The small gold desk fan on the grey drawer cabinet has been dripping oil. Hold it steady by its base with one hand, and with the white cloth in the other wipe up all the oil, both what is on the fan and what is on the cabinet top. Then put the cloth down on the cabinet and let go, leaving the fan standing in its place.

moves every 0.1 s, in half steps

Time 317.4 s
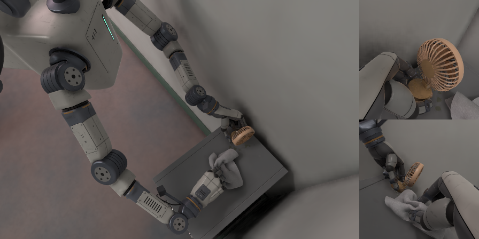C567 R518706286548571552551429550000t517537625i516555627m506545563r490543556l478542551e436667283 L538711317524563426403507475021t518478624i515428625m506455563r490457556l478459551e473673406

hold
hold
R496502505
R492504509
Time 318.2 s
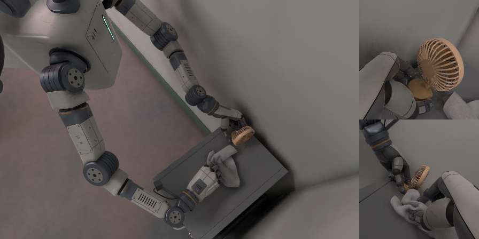C567 R515707291548571552551430550000t517537625i516555627m506545563r490543556l478542551e429670283 L538711317524563426403507475021t518478624i515428625m506455563r490457556l478459551e473673406

R500500512
R507500500
R516500495
R521502492500498500500
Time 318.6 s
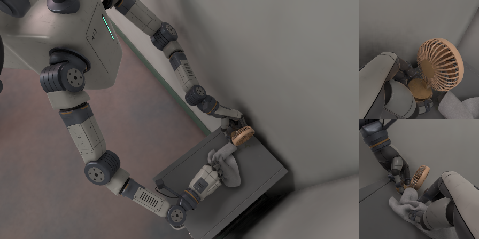C567 R516707291548571552551430550000t517537625i516555627m506545563r490543556l478542551e430670283 L538711317524563426403507475021t518478624i515428625m506455563r490457556l478459551e473673406

R523502496
R524500498
R523500496
R520502495
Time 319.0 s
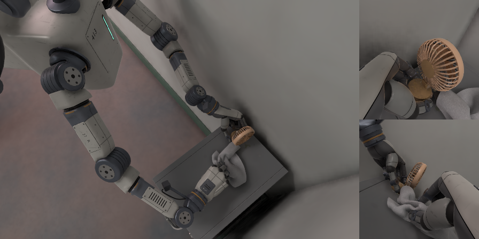C567 R522707290547571552550430550000t517537625i516555627m506545563r490543556l478542551e439668285 L538711317524563426403507475021t518478624i515428625m506455563r490457556l478459551e473673406

R516502488
R513500486
R509500488
R507500492
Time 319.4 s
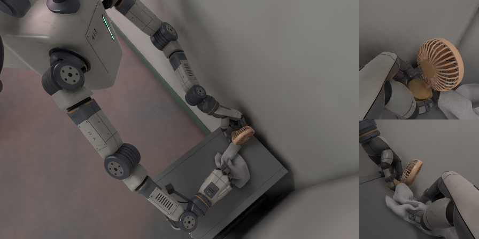C567 R524707287547571552550429550000t517537625i516555627m506545563r490543556l478542551e447664286 L538711317524563426403507475021t518478624i515428625m506455563r490457556l478459551e473673406

R504500495
hold
hold
hold
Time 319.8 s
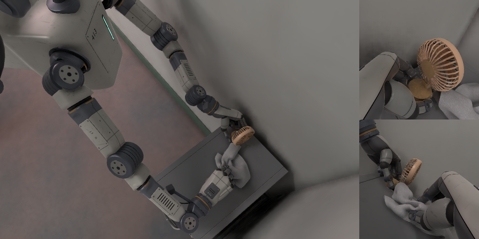C567 R525707287547571552550430550000t517537625i516555627m506545563r490543556l478542551e449662287 L538711317524563426403507475021t518478624i515428625m506455563r490457556l478459551e473673406

hold
hold
hold
hold
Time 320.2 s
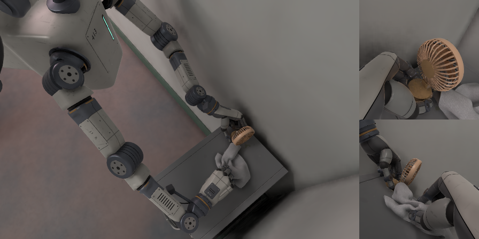C567 R525707287547571552550430550000t517537625i516555627m506545563r490543556l478542551e449662287 L538711317524563426403507475021t518478624i515428625m506455563r490457556l478459551e473673406

hold
R504504502499510498500
R506504506499518498500
R508504509500522500500e428536491
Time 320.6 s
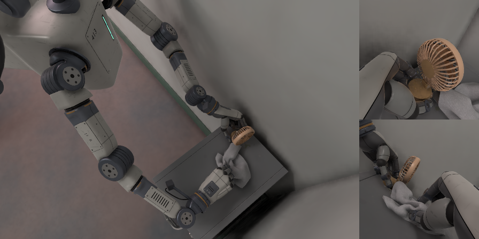C567 R525708288551571549553430547000t517537625i516555627m506545563r490543556l478542551e441668286 L538711317524563426403507475021t518478624i515428625m506455563r490457556l478459551e473673406

R514504513500524500500e442526497
R517506518502518499500e466520506
R517504518502510499500e492512509
R519504521e503506510
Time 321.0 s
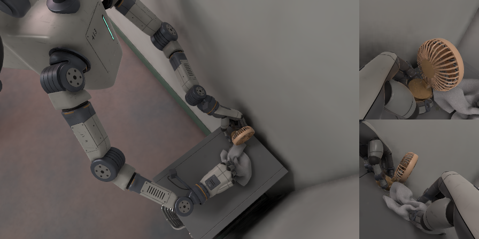C567 R529708290557571542559429539000t517537625i516555627m506545563r490543556l478542551e433672286 L538711317524563426403507475021t518478624i515428625m506455563r490457556l478459551e473673406

R518504522
R519504524500498500500
R518504522
R518504515500502500500
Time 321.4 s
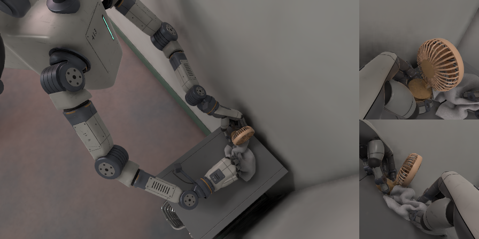C567 R533708295557570542559429539000t517537625i516555627m506545563r490543556l478542551e436672288 L538711317524563426403507475021t518478624i515428625m506455563r490457556l478459551e473673406

R519504510500506500500
R517504506500506500500
R513504502498506501500
R507504500
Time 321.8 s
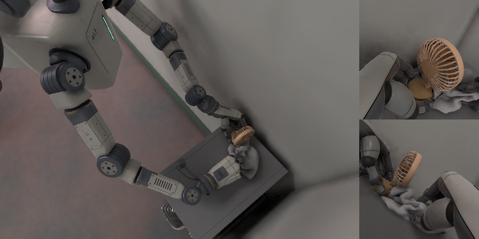C567 R537708296559571539561429536000t516537625i516555627m506545563r490543556l478542551e437673289 L538711317524563426403507475021t518478624i515428625m506455563r490457556l478459551e473673406

hold
hold
hold
hold
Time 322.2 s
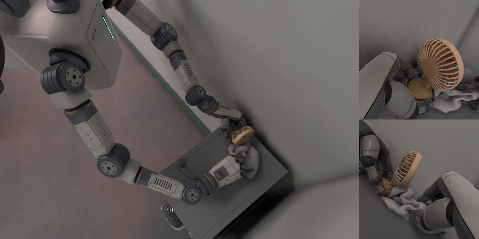C567 R537708296559571539561429536000t516537625i516555627m506545563r490543556l478542551e437673289 L538711317524563426403507475021t518478624i515428625m506455563r490457556l478459551e473673406

R500504500500500500500
hold
hold
hold
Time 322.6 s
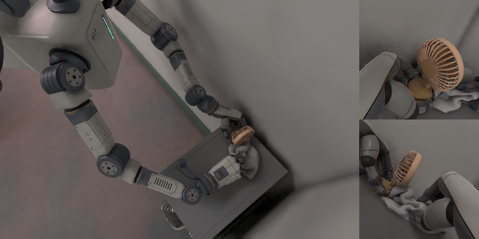C567 R537708296559570539561429536000t516537625i516555627m506545563r490543556l478542551e437673289 L538711317524563426403507475021t518478624i515428625m506455563r490457556l478459551e473673406

hold
hold
hold
hold
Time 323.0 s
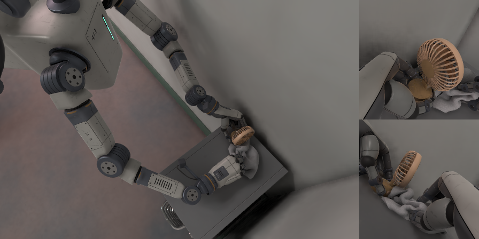C567 R537708296559570539561429536000t516537625i516555627m506545563r489543556l478542551e437673289 L538711317524563426403507475021t518478624i515428625m506455563r490457556l478459551e473673406

hold
hold
hold
hold
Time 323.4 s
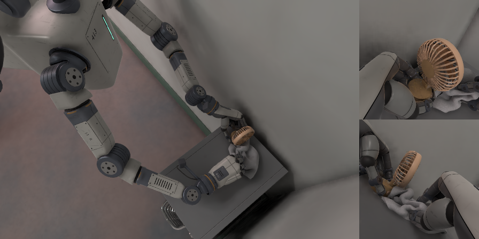C567 R537708296559570539561429536000t516537625i516555627m506545563r490543556l478542551e437673289 L538711317524563426403507475021t518478624i515428625m506455563r490457556l478459551e473673406

hold
hold
R507506496500502500500
R511508491500504500500
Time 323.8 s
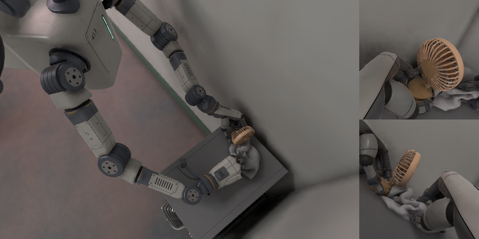C567 R538708296560570539561429535000t516537625i516555627m506545563r490543556l478542551e438673290 L538711317524563426403507475021t518478624i515428625m506455563r490457556l478459551e473673406

R506508483
R496506477498498501500i509457474
R484506484498494501500
R475506496498492501500
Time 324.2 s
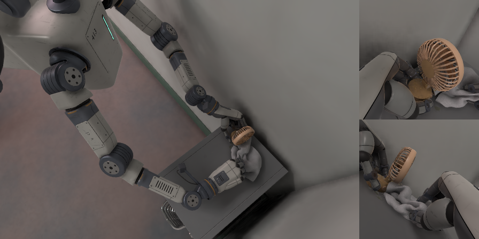C567 R537708293559570539560429536000t516537625i516556627m506545563r490543556l478542551e439672289 L538711317524563426403507475021t518478624i515428625m506455563r490457556l478459551e473673406

R483506510
R499508519500502500500
R515506514500506500500
R522506506499506503500
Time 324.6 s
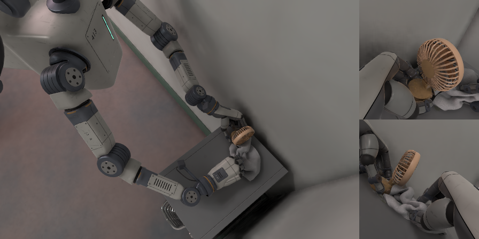C567 R536708295560570539560428536000t516537625i516556627m506545563r490543556l478542551e437673290 L538711317524563426403507475021t518478624i515428625m506455563r490457556l478459551e473673406

R511506496
R494506485500500500500
R480506482500496500500
R472506484498494501500 L500504500
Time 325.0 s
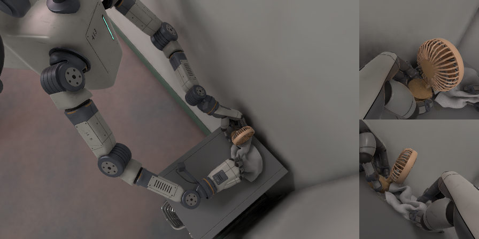C567 R536708293560570539560429535000t516537625i516556627m506545563r490543556l478542551e438673289 L538711317524563426403507475021t518478624i515428625m506455563r490457556l478459551e473673406

R468506489498494501500
R465506492
R466506490499496503500
R468506489e478494485
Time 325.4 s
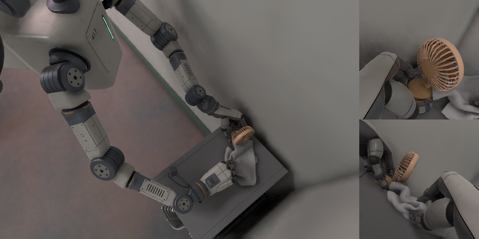C567 R529708291558570541559429538000t516537625i516556627m506545563r490543556l478542551e432673287 L538711317524563426403507475021t518478624i515428625m506455563r490457556l478459551e473673406

R469506486500498500500e476494486
R469504483
R468504481
R469504483
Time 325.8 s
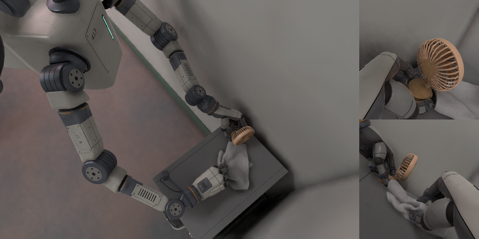C567 R523708288558570541559429538000t516537625i516556627m506545563r489543556l478542551e427672284 L538711317524563426403507475021t517478624i515428625m506455563r490457556l478459551e473673406

R473504486
R477504488
R482502489
R485502490
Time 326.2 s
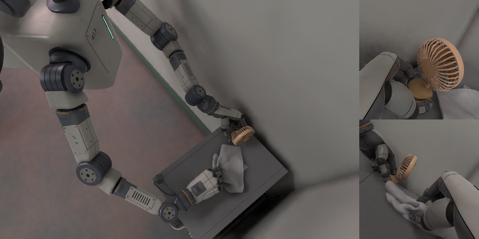C567 R518708286558570541559429538000t516537625i516556627m506545563r490543556l478542551e423672283 L538711317524563426403507475021t517478624i515428625m506455563r490457556l478459551e473673406

hold
hold
hold
hold
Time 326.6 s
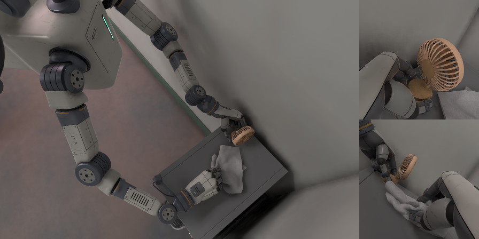C567 R517708285558570541559429538000t516537625i516556627m506545563r490543556l478542551e422672283 L538711317524563426403507475021t517478624i515428625m506455563r490457556l478459551e473673406

hold
hold
hold
hold
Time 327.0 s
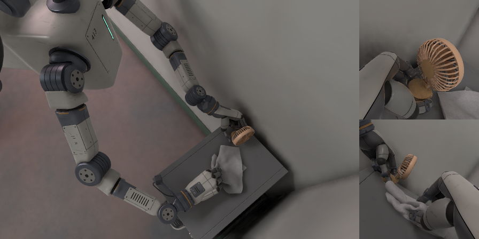C567 R517708285558570541559429538000t516537625i516556627m506545563r490543556l478542551e422672283 L538711317524563426403507475021t517478624i515428625m506455563r490457556l478459551e473673406

R494504501
R486504504499498503500
R480504505
R476504507498498504500
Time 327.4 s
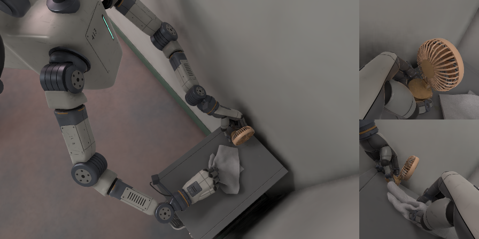C567 R514708286557571541560430539000t516537625i516556627m506545563r490543556l478542551e420671282 L538711317524563426403507475021t517478624i515428625m506455563r490457556l478459551e473673406

R477504511498496504500
R480504514498494504500
R484504516
R488504516499496503500
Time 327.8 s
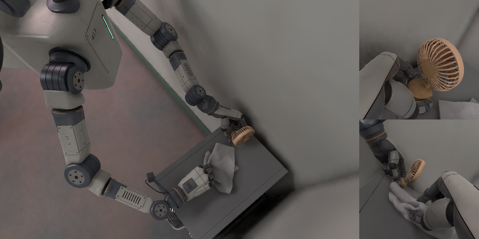C567 R510708288555573542560431541000t516537625i516556627m506545563r490543556l478542551e415671282 L538711317524563426403507475021t517478624i515428625m506455563r490457556l478459551e473673406

R492504514499496503500
R493504511498496501500
hold
R499504503
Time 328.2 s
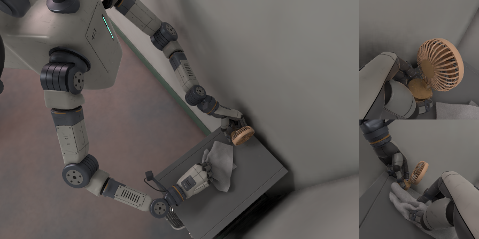C567 R509708290554573542559432543000t517537625i516556627m506545563r490543556l478542551e413671281 L538711317524563426403507475021t517478624i515428625m506455563r490457556l478459551e473673406

hold
hold
R497504506
R496504514501498502500
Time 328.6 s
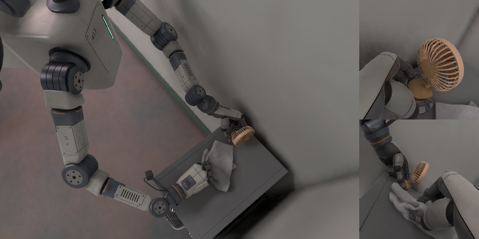C567 R509708291553573542559432543000t517537625i516556627m506545563r490543556l478542551e413671281 L538711317524563426403507475021t517478624i515428625m506455563r490457556l478459551e473673406

R497504518
R497504518
R503504512
R509504508
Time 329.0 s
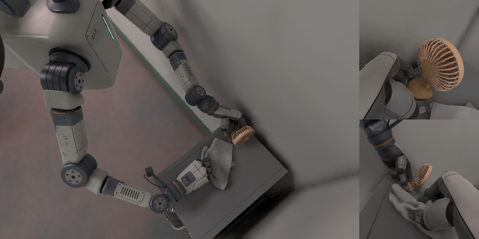C567 R509708294553573543559432543000t517537625i516556627m506545563r490543556l478542551e412671282 L538711317524563426403507475021t517478624i515428625m506455563r490457556l478459551e473673406

R507504500
R499504494
R492504498e493494495
R487504505
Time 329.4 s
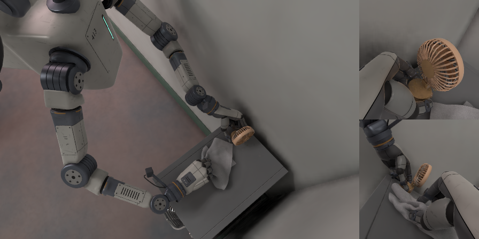C567 R508708293553573543559432543000t517537625i516556627m506545563r490543556l478542551e412671282 L538711317524563426403507475021t517478624i515428625m506455563r490457556l478459551e473673406

R483504503
R484504493
R492504486
R499504482
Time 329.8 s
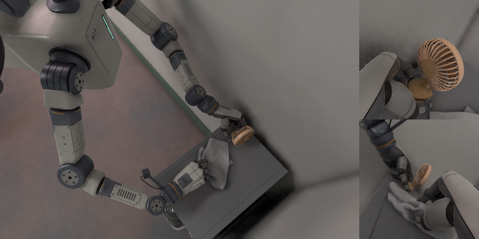C567 R506708292553573543559432543000t517537625i516556627m506545563r490543556l478542551e410670281 L538711317524563426403507475021t517478624i515428625m506455563r490457556l478459551e473673406

R507504480498502501500
R511504482
R505504488500502500500
R498504492500502500500
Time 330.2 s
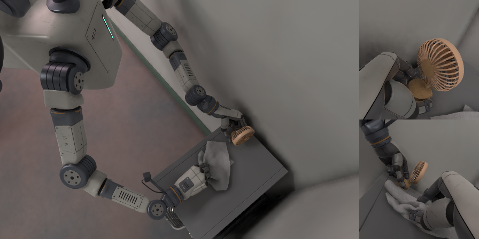C567 R507708289553573543560432542000t517537625i516556627m506545563r490543556l478542551e412670281 L538711317524563426403507475021t518478624i515428625m506455563r490457556l478459551e473673406

R496504493
R498504492
R506504490498502501500
R513504486
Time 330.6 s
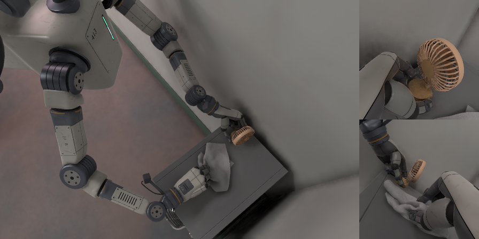C567 R508708287554573542560432542000t517537625i516556627m506545563r490543556l478542551e412670281 L538711317524563426403507475021t517478624i515428625m506455563r490457556l478459551e473673406

R514504487
R513504490
R511504491500502500500
R508504493
